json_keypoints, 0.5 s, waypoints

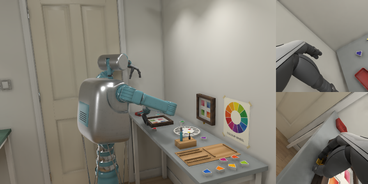R 416 43 15, 20 -6 -98, 29 96 0, 11, tips 16 28 124, 16 64 125, 6 44 74. L 550 380 373, 0 0 -100, -100 0 0, 96, tips 15 12 123, 21 -106 124, 4 -106 125. Base. Camera -629 -1401 622, 55 81 -18, 82 -57 -5
{"right": {"points": [392.5, 50.5, 132.7, 411.7, 28.7, 15.3, 420.7, 58.0, 15.3], "thumb": [15.5, 28.3, 124.2], "index": [15.7, 64.4, 125.3], "middle": [6.5, 43.6, 74.3]}, "left": {"points": [550.3, 380.2, 493.1, 492.3, 379.9, 373.1, 608.3, 380.0, 373.1], "thumb": [15.2, 12.0, 123.1], "index": [21.2, -105.7, 124.2], "middle": [4.1, -106.2, 125.3]}, "base": [0.0, 0.0, 0.000]}

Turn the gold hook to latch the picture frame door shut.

{"right": {"points": [392.5, 51.5, 132.6, 412.8, 32.0, 15.4, 419.5, 53.7, 15.1], "thumb": [15.6, 34.3, 124.2], "index": [16.2, 58.2, 125.5], "middle": [6.5, 43.3, 74.1]}, "left": {"points": [550.4, 380.3, 493.3, 492.4, 380.1, 373.3, 608.4, 380.2, 373.3]}, "base": [0.0, -0.2, 0.000]}
